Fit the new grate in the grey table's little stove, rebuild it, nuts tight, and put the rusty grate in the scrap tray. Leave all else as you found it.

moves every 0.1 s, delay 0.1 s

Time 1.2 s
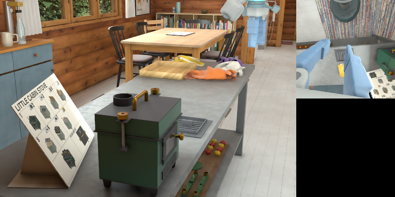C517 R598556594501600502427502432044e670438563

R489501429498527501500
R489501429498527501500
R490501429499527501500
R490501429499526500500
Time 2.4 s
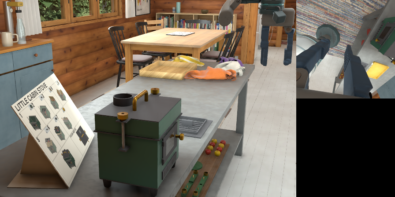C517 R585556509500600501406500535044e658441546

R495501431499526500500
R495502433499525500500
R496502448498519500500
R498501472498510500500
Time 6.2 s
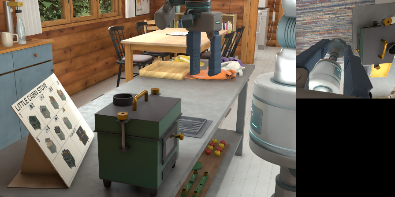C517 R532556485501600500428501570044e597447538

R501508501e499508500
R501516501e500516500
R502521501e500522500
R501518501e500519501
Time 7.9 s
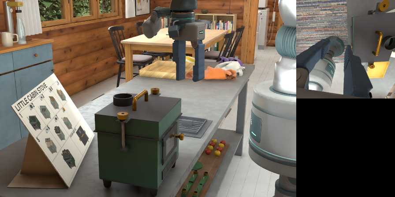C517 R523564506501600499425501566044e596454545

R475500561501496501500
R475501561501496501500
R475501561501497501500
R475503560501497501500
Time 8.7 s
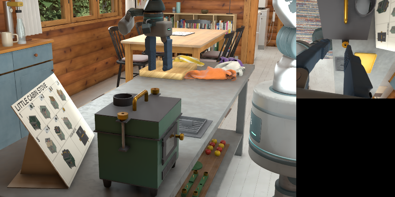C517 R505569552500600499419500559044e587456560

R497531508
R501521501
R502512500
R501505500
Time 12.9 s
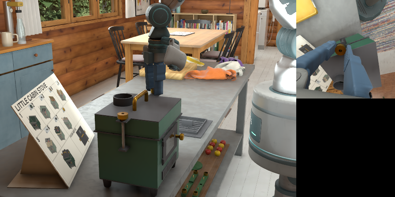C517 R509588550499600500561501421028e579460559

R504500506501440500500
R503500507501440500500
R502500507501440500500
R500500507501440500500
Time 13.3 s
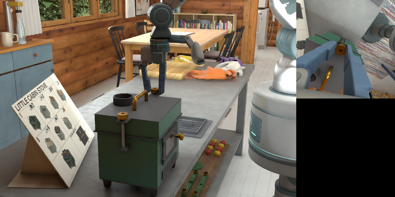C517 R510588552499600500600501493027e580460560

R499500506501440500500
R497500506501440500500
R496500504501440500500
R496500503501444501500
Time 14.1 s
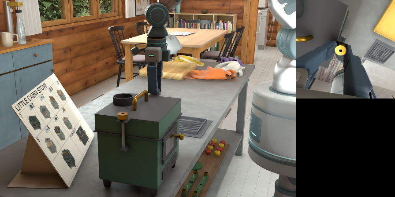C517 R507588556499600500526500597027e579460562

R502501500501500500514
hold
hold
hold
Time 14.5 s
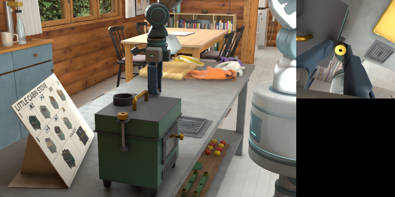C517 R508588556499600501525500597041e579460561

R501500500500501500500
R502500502500504500500
R503500503500511500500
R506501502500530500500
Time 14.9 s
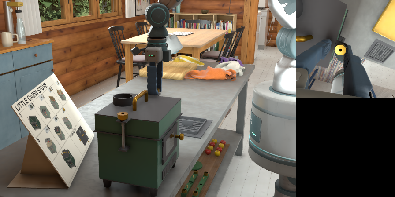C517 R508588556499600501529499596041e579460561

R508501498500549501500
R509501494500559501500
R508500492499561501500
R505500491499562500500
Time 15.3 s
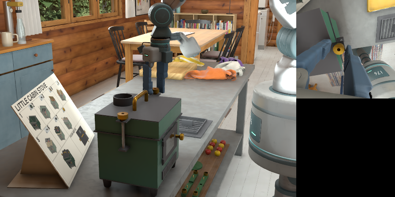C517 R511588555498600501582501557041e581459561

R503501491499562500500
R501501491499561500500
R499501491499561500500
R497500491499561500500
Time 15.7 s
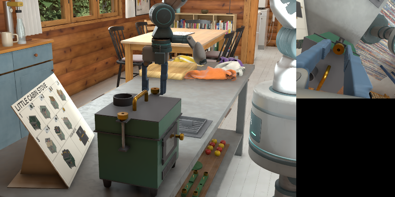C517 R511588551499600501597502474041e581459560

R495500492499561500500
R494500494499561501500
R493501496499561501500
R492501498500561501500
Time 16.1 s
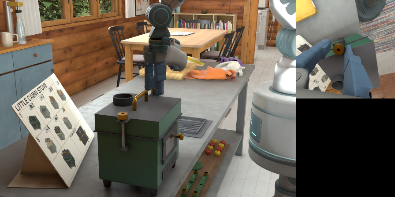C517 R509588548499600501544501410041e579460558

R491501499500561500500
R491501502499561500500
R491500504499562501500
R494500506500562501500
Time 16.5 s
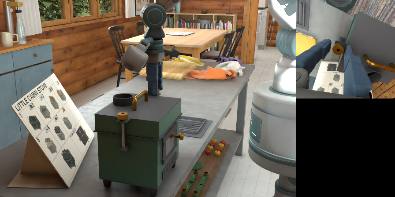C517 R505588548500600500460500408041e577462558

R495500507500561501500
R496500508500561501500
R497501510500561501500
R500501510500561501500
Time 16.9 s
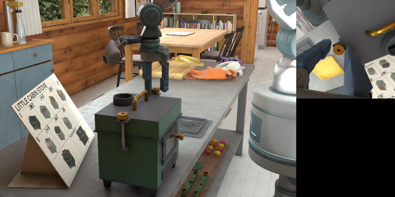C517 R502588551499600500404499471041e575463559

R502501510500561500500
R504500509500561500500
R505500508500557500500
R506500504501537500500
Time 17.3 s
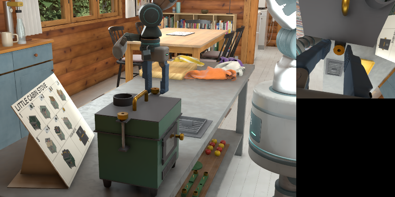C517 R503588555499600500415499553041e575462561

R505500500501515500460
hold
R502501499
hold
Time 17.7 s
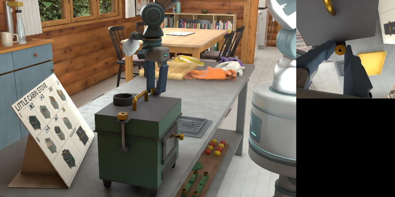C517 R504588555499600501430499571029e577462561

R501501499500496500500
R500501497500475500500
R499501495500453499500
R500501493500440499500
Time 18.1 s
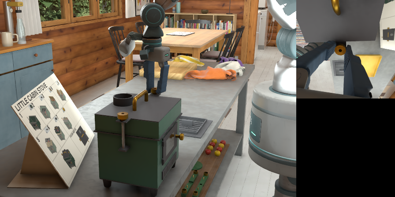C517 R503588555499600501416498554029e577462561

R501501492500438499500
R503501492499438499500
R504501493499438499500
R506501493499438499500
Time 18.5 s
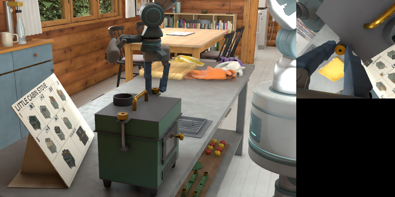C517 R503588552498600501404499471029e576462559

R507501494500438499500
R508501496500438499500
R509501497501438499500
R509501499501438499500
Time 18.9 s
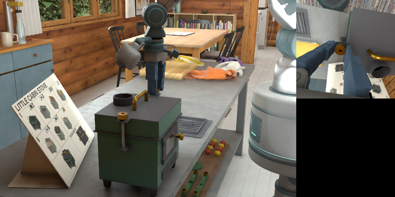C517 R505588549498600500461499408029e577461559

R509501501501438499500
R509501502501438498500
R508501504501438499500
R507501505501438499500
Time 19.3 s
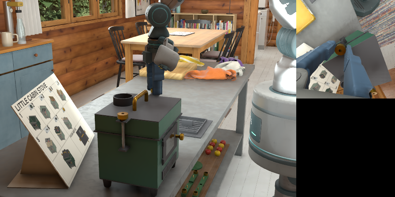C517 R508588549499600500545501411029e579460559

R506501506501438500500
R504501507502438500500
R503501507502438500500
R501501507502438500500
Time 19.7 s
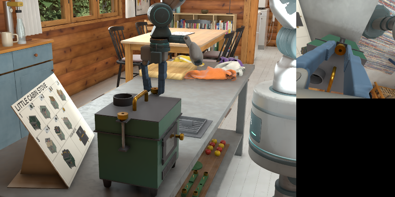C517 R510588552499600500597501477029e580460560

R500501507501438500500
R498501506501438500500
R497501506501438500500
R496501504501438501500
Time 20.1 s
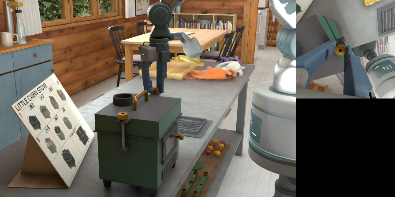C517 R509588555499600500580501560029e580460561

R495501503501442501500
R497501501501462501500
R500501500501484501500
hold
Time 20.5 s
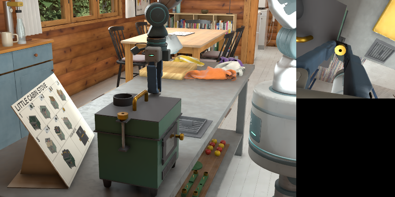C517 R507588556499600500527500596029e579460562

hold
R502501499500500500514
R502501499500500500512
hold
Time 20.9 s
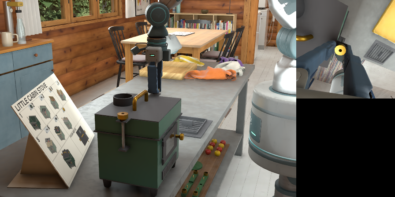C517 R507588556498600500525500597029e579460562

hold
R501500499500502500500
R502500501500505500500
R503500503500511500500
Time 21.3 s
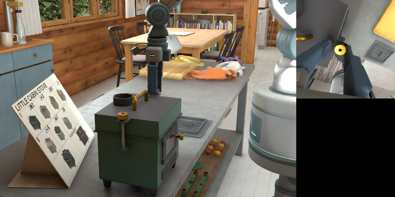C517 R508588556499600501526500596041e579460561

R506500501500530500500
R508501498500549500500
R509501494500560500500
R507501493500561500500
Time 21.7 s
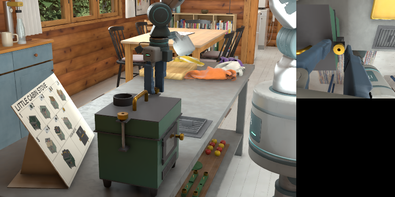C517 R510588556499600501568500573041e580459561

R505500491499561500500
R503501491499561500500
R501501491499562501500
R499501491500561500500
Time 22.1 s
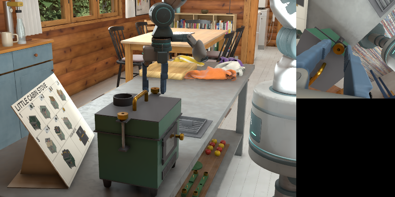C517 R511588552499600501600501496041e581459560

R497500491499561500500
R495500492499561500500
R494500494499561501500
R493501496500561501500
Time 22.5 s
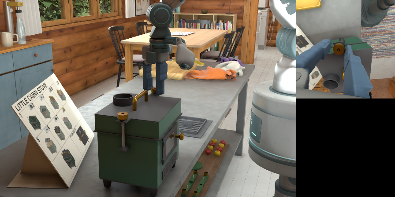C517 R509588549499600501562501421041e580460559

R492501498500561501500
R491501499499562501500
R491500501499562501500
R492500504499561501500
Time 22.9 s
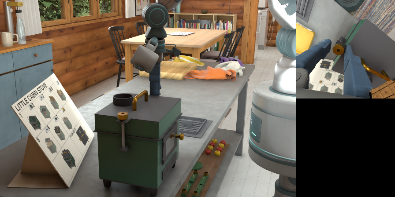C517 R506588548499600501480501402041e578461558

R493500506500561501500
R494501508500561501500
R496501508500561500500
R498501509500561500500
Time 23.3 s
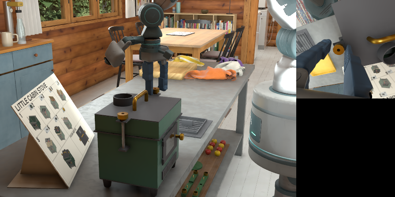C517 R502588550499600501413500451041e576462559

R500500510500561501500
R501500511500561501500
R504500510500561501500
R506501508500557500500
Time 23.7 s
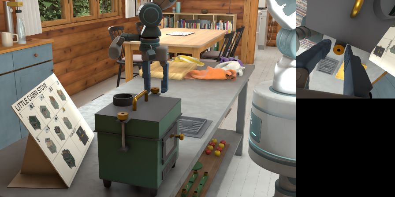C517 R502588554499600500406499534041e575463561

R506501504500537500500
R505500500501515500460
R503500498501502500500
hold
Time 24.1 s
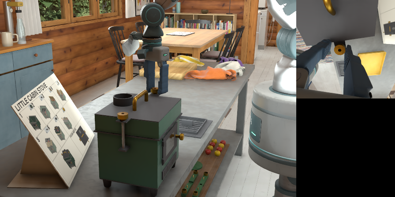C517 R504588555499600501430499571041e577462561

hold
hold
hold
R501501499499496500500
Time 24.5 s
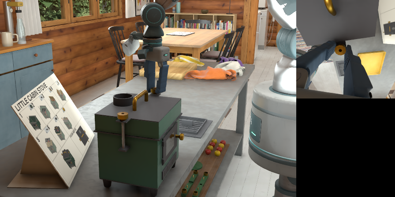C517 R504588555499600501430498571029e577462561

R500501497500476500500
R499501495500453499500
R499501493500440499500
R501501492500438500500
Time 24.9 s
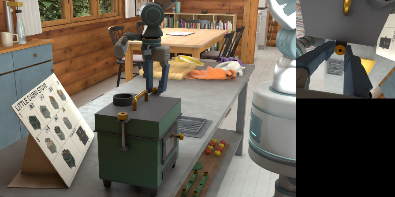C517 R503588554499600501406499535029e576462560

R502501492499438500500
R504501493499438499500
R506501493500438499500
R507501494500438499500
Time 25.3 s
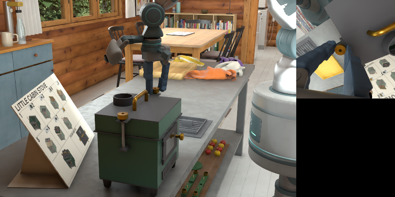C517 R503588551498600501413499451029e576462559

R508501496500438499500
R509501497500439498500
R509501499500439498500
R509500501501438499500
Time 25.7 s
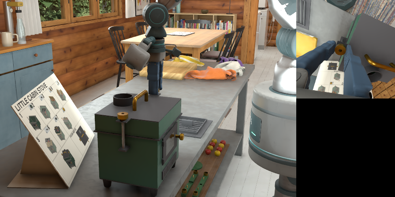C517 R506588549498600501481500402029e578461558

R509500502501438499500
R508500504501438499500
R507500505501438499500
R506500506501438499500
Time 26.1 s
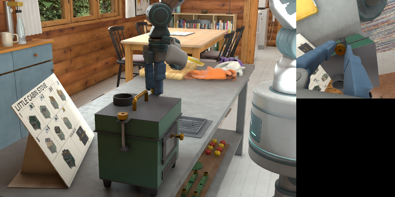C517 R509588550498600500563501423029e580460559

R504500507502438500500
R503500508502438500500
R501500508502438500500
R500500507501438500500
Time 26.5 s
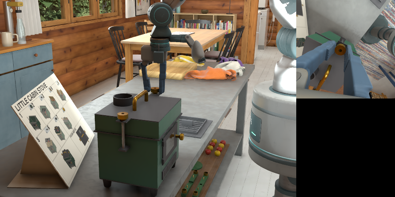C517 R510588553499600500600501499029e581459560

R498500507501438500500
R497500506501438501500
R495500505501438501500
R495500503501442501500
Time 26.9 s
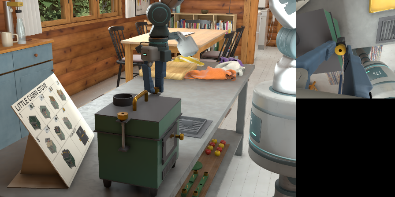C517 R509588555499600500565501576028e580460561

R497501501501462501500
R499501500501484501500
hold
hold
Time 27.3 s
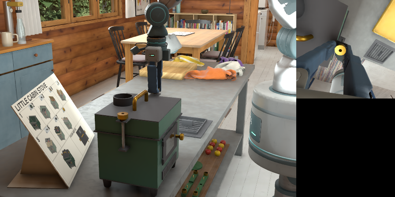C517 R507587556499600501525500597028e579460562

R501501499500501500514
R501501499500501500513
hold
hold
R501501500
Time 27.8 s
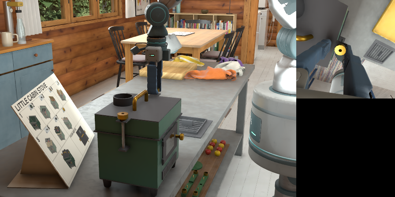C517 R507587556499600501526500597042e579460561

R502501501500504500500
R504501503500512500500
R507500501500530501500
R509500498500549501500
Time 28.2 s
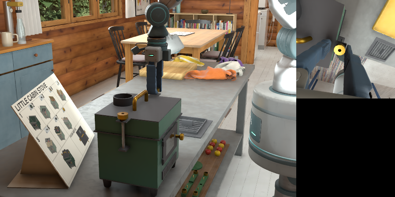C517 R508588557499600501536500593042e579460562

R509500494500559500500
R507501493499561500500
R505501492499562500500
R504501491499562500500
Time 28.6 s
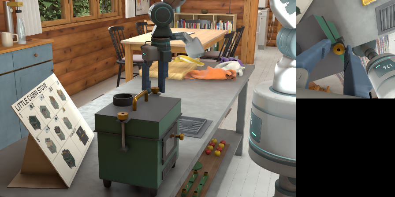C517 R511587554498600501592501538042e581459561

R502501490500561500500
R499501490500561500500
R497500491499561500500
R495500492499561501500
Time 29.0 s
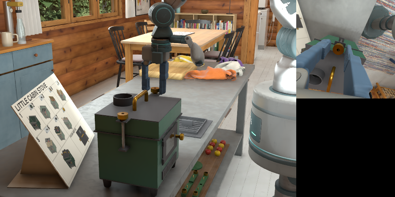C517 R511588550499600502589501454042e581459559

R494500494499561501500
R493501496499561501500
R491501498499561501500
R491501500499561500500
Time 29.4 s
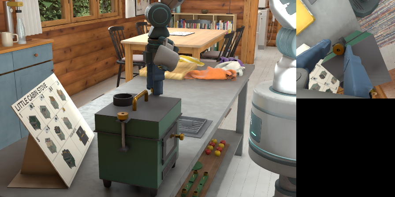C517 R508588548499600501524501403042e579460558

R491500502499562500500
R492500504500562501500
R493500505500561501500
R494501507500561501500
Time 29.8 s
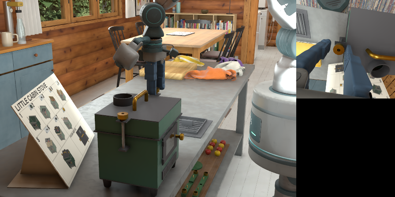C517 R504588549500600501441500419042e577462558

R495501509500561501500
R498501510500561501500
R500500510500561501500
R502500510500561500500
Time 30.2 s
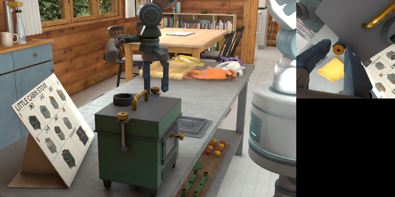C517 R502588552499600500400499492042e575463560

R504500509500561500500
R506501508500557500500
R506501504500537500500
R505500500501515500460
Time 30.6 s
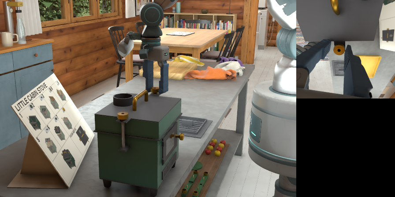C517 R503588556499600500426499567042e576462561

R503500498501502500460
R502500499500500500460
R501501500500499500472
R501501500500495500500
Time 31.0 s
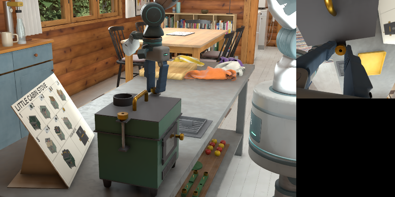C517 R504587555499600501430499571027e577462561

R500501498500475500500
R499501495500454500500
R499501494500441500500
R500501493500438500500
